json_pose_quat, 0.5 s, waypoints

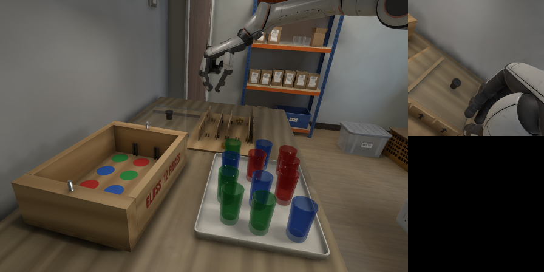R 581 -615 160, 8 -2 -100, 98 -19 8, 8, tips 22 52 177, 33 81 178, 9 81 178, -14 57 94, -30 55 85. Base. Camera 656 304 376, -5 -91 -42, -100 3 6
{"arm": {"position": [0.581, -0.615, 0.160], "rotation": [0.033, 0.772, 0.634, 0.026], "gripper": 0.008, "thumb": [0.022, 0.052, 0.177], "index": [0.033, 0.081, 0.178], "middle": [0.009, 0.081, 0.178], "ring": [-0.014, 0.057, 0.094], "little": [-0.030, 0.055, 0.085]}, "base": [0.000, 0.000, 0.000]}

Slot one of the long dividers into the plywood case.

{"arm": {"position": [0.581, -0.615, 0.159], "rotation": [0.031, 0.772, 0.634, 0.028], "thumb": [0.022, 0.051, 0.177], "index": [0.033, 0.082, 0.178], "ring": [-0.014, 0.058, 0.094]}, "base": [0.031, 0.020, 0.001]}
